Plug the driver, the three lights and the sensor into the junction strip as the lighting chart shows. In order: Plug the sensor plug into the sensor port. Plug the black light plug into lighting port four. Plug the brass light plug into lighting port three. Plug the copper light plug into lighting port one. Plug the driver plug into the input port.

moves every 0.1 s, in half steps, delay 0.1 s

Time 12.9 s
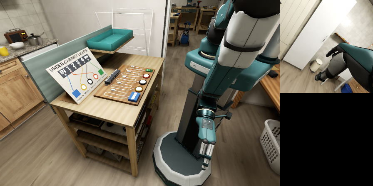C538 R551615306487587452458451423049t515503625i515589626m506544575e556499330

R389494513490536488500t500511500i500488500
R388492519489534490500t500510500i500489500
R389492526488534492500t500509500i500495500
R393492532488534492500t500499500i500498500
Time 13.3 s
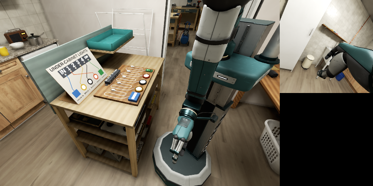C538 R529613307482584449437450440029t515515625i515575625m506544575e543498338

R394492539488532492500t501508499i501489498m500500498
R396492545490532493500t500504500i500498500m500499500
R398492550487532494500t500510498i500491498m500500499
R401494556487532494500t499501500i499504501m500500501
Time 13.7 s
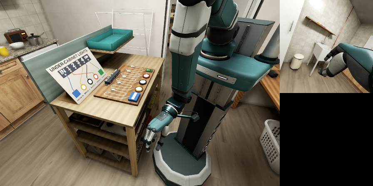C538 R507612315475581447422450461019t516521624i516567625m506544573e532497348

R406494561489530495500
R409494567489530495500
R411494572487530494500i500502500
R416494577489530495500
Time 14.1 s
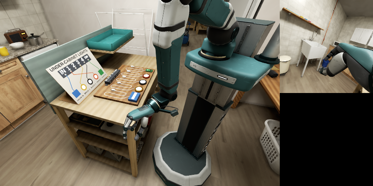C538 R487610326467577446414452484019t515523624i515570626m506544574e523497359

R419496578488528497500
R424496583488528497500
R428496587488528497500
R433498592488528497500
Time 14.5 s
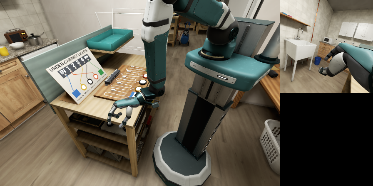C538 R470609342458574447411455507019t515523624i515571625m506544574e516497371

R438498594488528497500
R443500599488528497500
R446500601488528497500
R452502603488528497500
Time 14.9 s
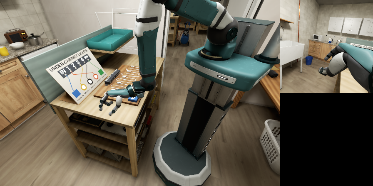C538 R458609359451571449413458526019t515523624i515571625m506544574e512497383

R457502606489528499500
R462502606489526499500
R467504608489526499500
R472504611487526498500
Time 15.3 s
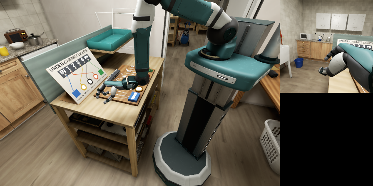C538 R447609382442567454420464548020t515523624i515571625m506544574e509498396

R477504611487526498500
R481504611489526499500
R487506612489526499500
R494508613489526499500
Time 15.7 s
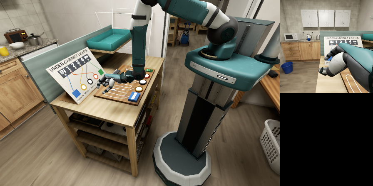C538 R442610405434564460431469566020t515523624i515571625m506544574e508500408

R498508613489526499500
R503508613488526501500
R507508613488526501500
R512510613490526502500
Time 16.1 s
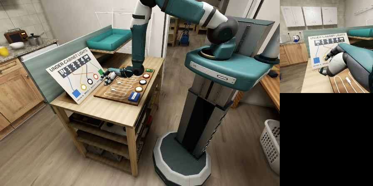C538 R440611428427561468445476580020t515523624i515571625m506544574e510502421

R516510613490526502500
R521510611488526501500
R526510611488526501500
R531512609490526502500
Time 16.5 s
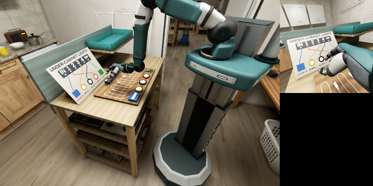C538 R443613451421557477461483590020t515523624i515571625m506544574e513504432

R535512606490524502500
R540512604490524502500
R545510604489526504500
R547512603489526504500
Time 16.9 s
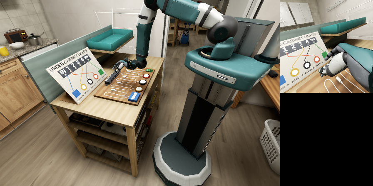C538 R449616470418555485475489596020t515523624i515571625m506544574e517507444

R550514598491524505500
R553512593492524503500
R551510583492522503500
R544508569494518504500
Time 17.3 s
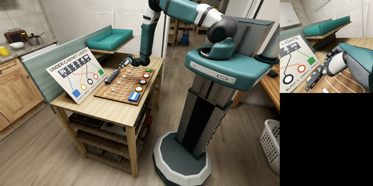C538 R460618494414551498495496600020t515523624i515571625m506544574e523509454

R534506550496512503500
R519504525497506501500
hold
hold
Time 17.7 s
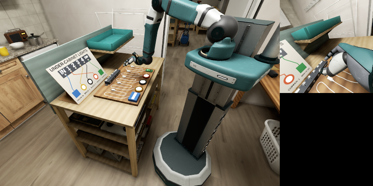C538 R466620504413550504505500600020t515523624i515571625m506544574e527511459

hold
R501498503500500500500
hold
R500508500e500508500
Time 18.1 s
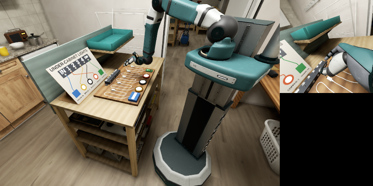C538 R467620504413550504505500600020t515523624i515571625m506544574e527511459

R501524498e500524500
R500540500e500538500
R500546500e500546500
R500542500e500544500
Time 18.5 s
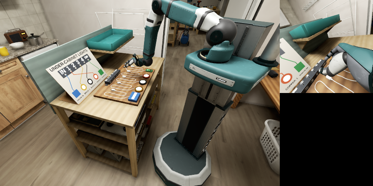C538 R467624504414550504505500600020t515523624i515571625m506544574e527515459

R500530500e501532498
R500514500
hold
hold
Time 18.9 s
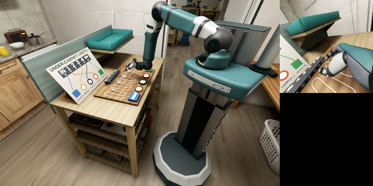C538 R467631504413550504505500600020t515523624i515571625m506544574e527522459

hold
hold
R505500513500502500500
R510500529500506500500
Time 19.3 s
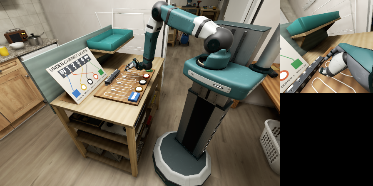C538 R467631505413550504505500600020t515523624i515571625m506544574e527522459

R515502547500508500500
R519504561500510500500
R527508576500512500500
R533512587500514500500
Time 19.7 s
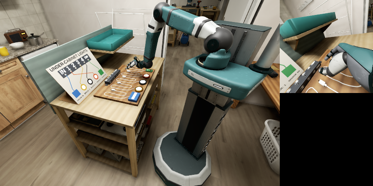C538 R470632515414550510511500599020t515523624i515571625m506544574e530523462

R534516595500514500500
R535520597501514498500
R536528595501514498500
R535532588500514500500
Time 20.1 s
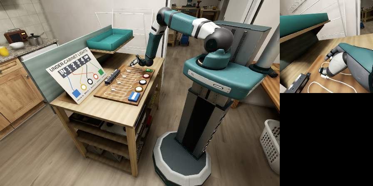C538 R477635535416550519522500598020t515523624i515571625m506544574e536530469

R528536574500510500500
R524538556500508500500
R518538536
R511534519500502500500
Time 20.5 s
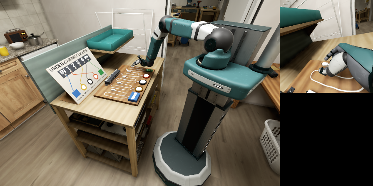C538 R481643549417550524528500596020t515523624i515571625m506544574e540540473

R506520510
hold
R504500502500500500500
hold
